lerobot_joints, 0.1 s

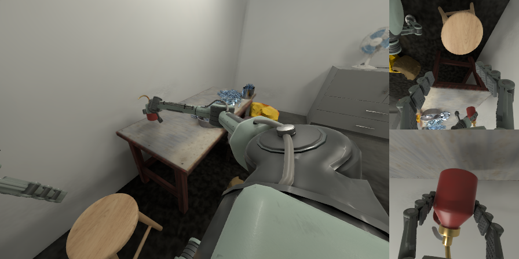R joints 63 54 -64 63 27 -42 59, 804 -574 657, 76 -42 -50, 49 87 0, 76. L joints 107 32 -97 111 100 -68 15, 501 -17 745, 15 -31 -94, 90 44 0, 90. Torso joints 140. Camera 118 -74 1021, 47 -70 -54, -83 -56 0
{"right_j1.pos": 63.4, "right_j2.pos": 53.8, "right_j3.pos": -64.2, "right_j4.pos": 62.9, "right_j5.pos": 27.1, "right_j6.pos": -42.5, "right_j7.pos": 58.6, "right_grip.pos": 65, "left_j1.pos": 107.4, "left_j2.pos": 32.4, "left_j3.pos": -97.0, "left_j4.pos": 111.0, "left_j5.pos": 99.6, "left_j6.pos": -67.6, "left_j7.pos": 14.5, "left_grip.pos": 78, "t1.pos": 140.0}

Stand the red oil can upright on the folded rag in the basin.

{"right_j1.pos": 62.7, "right_j2.pos": 60.5, "right_j3.pos": -62.4, "right_j4.pos": 70.2, "right_j5.pos": 28.9, "right_j6.pos": -46.0, "right_j7.pos": 59.1, "right_grip.pos": 56, "left_j1.pos": 107.4, "left_j2.pos": 32.4, "left_j3.pos": -97.0, "left_j4.pos": 111.1, "left_j5.pos": 99.5, "left_j6.pos": -67.6, "left_j7.pos": 14.6, "left_grip.pos": 78, "t1.pos": 139.9}
